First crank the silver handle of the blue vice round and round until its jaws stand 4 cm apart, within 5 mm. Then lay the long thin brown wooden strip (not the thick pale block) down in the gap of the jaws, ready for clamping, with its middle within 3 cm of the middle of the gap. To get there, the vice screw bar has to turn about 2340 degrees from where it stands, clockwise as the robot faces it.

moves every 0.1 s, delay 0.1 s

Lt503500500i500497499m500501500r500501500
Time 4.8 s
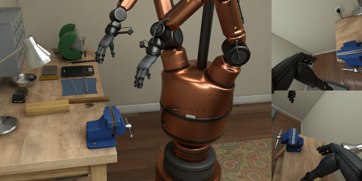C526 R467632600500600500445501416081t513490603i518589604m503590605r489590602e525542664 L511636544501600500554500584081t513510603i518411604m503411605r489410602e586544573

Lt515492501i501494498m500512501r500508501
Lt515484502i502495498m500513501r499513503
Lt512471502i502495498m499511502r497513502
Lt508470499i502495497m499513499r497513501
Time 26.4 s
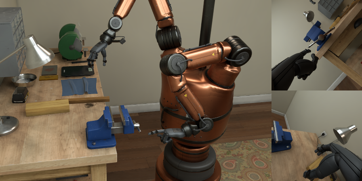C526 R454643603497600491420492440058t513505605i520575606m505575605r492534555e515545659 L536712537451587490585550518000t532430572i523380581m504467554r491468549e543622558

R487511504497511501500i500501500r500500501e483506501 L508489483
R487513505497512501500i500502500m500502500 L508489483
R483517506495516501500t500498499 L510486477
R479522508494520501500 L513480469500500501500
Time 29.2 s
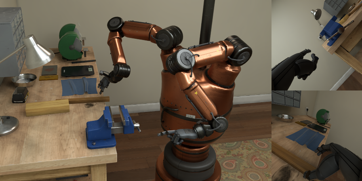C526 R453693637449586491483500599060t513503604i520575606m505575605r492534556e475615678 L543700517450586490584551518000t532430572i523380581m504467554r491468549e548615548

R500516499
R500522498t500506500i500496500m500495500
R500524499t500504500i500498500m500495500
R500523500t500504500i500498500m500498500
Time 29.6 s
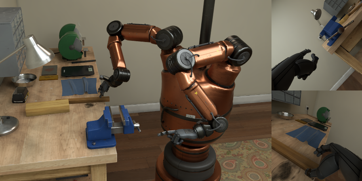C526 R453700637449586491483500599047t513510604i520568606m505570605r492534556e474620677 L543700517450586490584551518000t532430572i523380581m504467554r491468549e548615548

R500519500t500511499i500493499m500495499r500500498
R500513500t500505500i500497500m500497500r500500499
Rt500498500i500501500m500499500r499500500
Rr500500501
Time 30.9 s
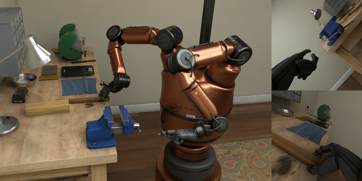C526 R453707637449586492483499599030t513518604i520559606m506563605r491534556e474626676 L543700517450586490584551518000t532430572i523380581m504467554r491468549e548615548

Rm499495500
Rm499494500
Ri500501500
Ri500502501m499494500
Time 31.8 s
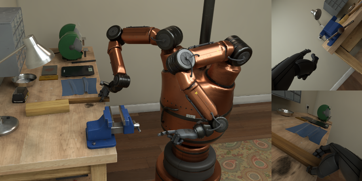C526 R453707637449586492483499599030t513516604i520560606m506556606r491534556e474626676 L543699517450586490584551518000t532430572i523380581m504467554r491468549e548615548

Rt503530489i498486496m499484493r500500497
Rt503529489i499486496m499482493
Ri499486496r500500498
Rr500500498
Rr500500498
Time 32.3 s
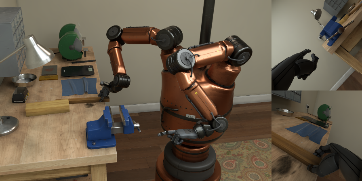C526 R453707637449586492483499598024t513520604i520557605m507556605r491534552e474627676 L543699517450586490584551518000t532430572i523380581m504467554r491468549e548615548

hold
Rm497483493r500500498
hold
hold
Rr500501498
hold
hold
Rr500497501
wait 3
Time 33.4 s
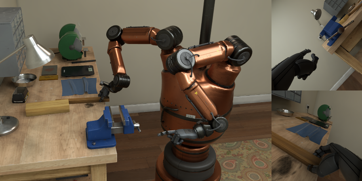C526 R453707637449585492483499598024t513520604i520557605m506556605r491532549e474626676 L543700517450586490584551518000t532430572i523380581m504467554r491468549e548615548

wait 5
R501499500 L500498500
R501494500e500493501 L500493500e500492501
R500487500e500485500 L500486500e500486500
R500479500e500478500 L500480500e500480500
R501474500e500474501 L500475500e500475500
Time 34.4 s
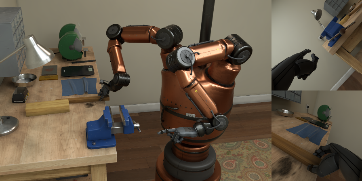C526 R453704637449586491483500598024t513520604i520557605m505556605r491532549e474623676 L543696517450586490584551518000t532430572i523380581m504467554r491468549e548612548

R500470500e500472502 L500472500e499472501
R500472501r501499501e500474502 L501473500e499473501
R501479501e500479501 L501479501e500479501
R500482500e500482500 L500483501e500483500
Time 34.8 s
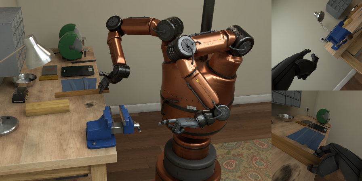C526 R453693637449586491483500599024t513520604i520557605m505556605r492532549e474612676 L543685517450586490584551518000t532430572i523380581m504467554r491468549e548601548

R500480499e500481500 L500481500e500481500
R500479500r499501500e500479500 L500479500e500479500
R501478500e500479500 L500478500e500478500
R501478500e500479500 L500479500e500479500
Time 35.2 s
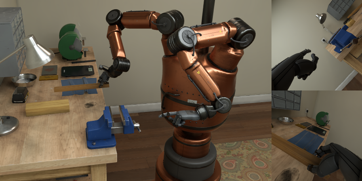C526 R453684637450586491483500599024t513520604i520557605m505556605r492531550e474603676 L543676517450586490584551518000t532430572i523380581m504467554r491468549e548592548

R500480500e500480500 L500481500e500480500
R500485500e500483499 L500485500e500484499
R501492500 L501492500
L501497500
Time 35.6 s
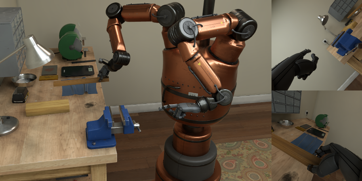C526 R453676637450586491483500599024t513520604i520557605m505556605r491532549e474594676 L543668517450586490584551518000t532430572i523380581m504467554r491468549e548583548

hold
hold
hold
R500498500
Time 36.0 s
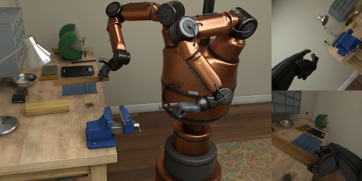C526 R453675637450586491483500599024t513520604i520557605m505556605r491532549e474594676 L543667517450586490584551518000t532430572i523380581m504467554r491468549e548583548

R500497497499498501500
R500496491499494501500
R500494484500490501500
R500492478500486500500
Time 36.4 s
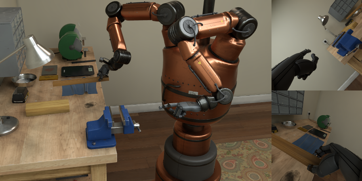C526 R453674634450586488477500597024t513520604i520557605m505556605r491532549e473593675 L543667517450586490584551518000t532430572i523380581m504467554r491468549e548583548

R500491474499483500500
R501491474499482501500
R502492474499482501500
R502493475499483501500
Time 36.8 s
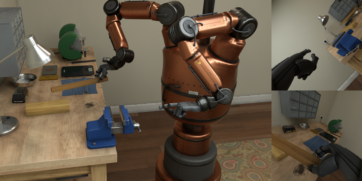C526 R453670621455585473450501587024t513520604i520557605m505556605r491532549e470589670 L543667517450586490584551518000t532430572i523380581m504467554r491468549e548583548

R503494475499483501500
R504495475499482501500
R505495476499482500500
R506496477499482500500e500498500 Le500501500
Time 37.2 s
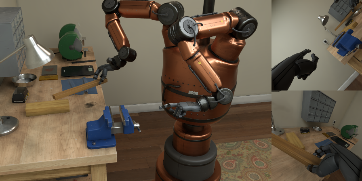C526 R454669611462585463431501572024t513520604i520557605m505556605r491532549e469586667 L543667517450586490584551518000t532430572i523380581m504467554r491468549e548583548

R507497478499482501500e501502502
R508499479499483501500e499499499
R510500479499483500500e499499499
R511500479499482500500e502505504
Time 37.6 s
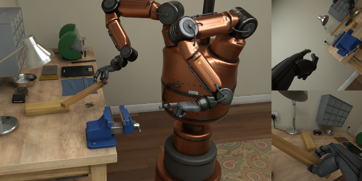C526 R457668599475584452413501548024t513520604i520557605m505556605r491532549e469585666 L543667517450586490584551518000t532430572i523380581m504467554r491468549e548583548

R512500480499482501500e502506505
R513500482499483501500e500502500
R515501482499483500500
R516501481499482500500
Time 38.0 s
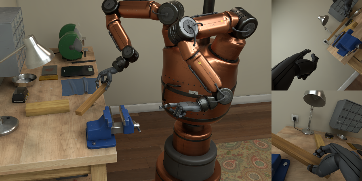C526 R463669590488584447403501523024t513520604i520557605m505556605r491532549e469587666 L543667517450586490584551518000t532430572i523380581m504467554r491468549e548583548

R516500482499482501500e501504504
R517501484499483501500e502508506
R517501484499483500500e500502500
R518500484499483500500
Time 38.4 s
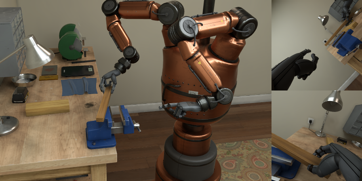C526 R470669583500583445400500500024t513520604i520557605m505556605r491532549e469588666 L543667517450586490584551518000t532430572i523380581m504467554r491468549e548583548

R516500486499485500500
R512500489499489500500
R507500494499493500500
hold
